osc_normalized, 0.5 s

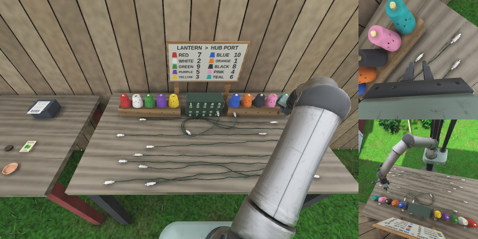R 640 -419 108, 38 -17 -91, -68 -72 -15, 22. Base. Head 0 46. Camera 13 150 704, 70 0 -72, 0 -100 0

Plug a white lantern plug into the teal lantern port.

[-0.115, -0.574, -0.087, -0.144, 0.045, -0.547, 0.61, 0.000, 0.000, 0.000, 0.000, 0.000]
